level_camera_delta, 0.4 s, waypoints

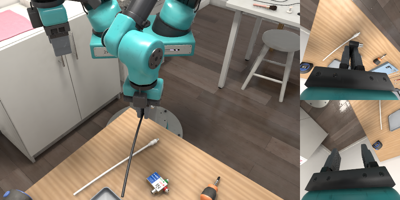R -222 334 564, 0 100 1, 45 1 -89, 56. L -14 510 505, 0 100 0, 98 0 -21, 8. Camera 647, 0 68 73, 100 0 0

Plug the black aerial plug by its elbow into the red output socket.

R500500499 L526502460500447500492
